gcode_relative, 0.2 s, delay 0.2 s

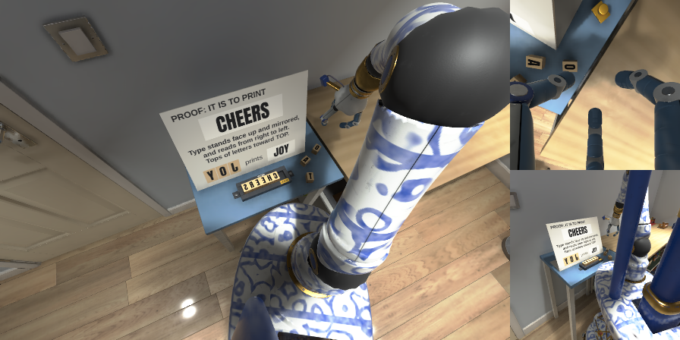R 493 -43 955, 19 10 -98, 54 -84 2, 51, tips 0 -34 147, 29 17 147, -29 17 147. Base. Head 7 63. Camera 3 159 1493, 45 5 -89, 11 -99 0

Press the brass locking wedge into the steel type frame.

G91 G1 X21.0 Y8.7 Z-6.6 A2.0 B5.5 C-13.1 S52.1
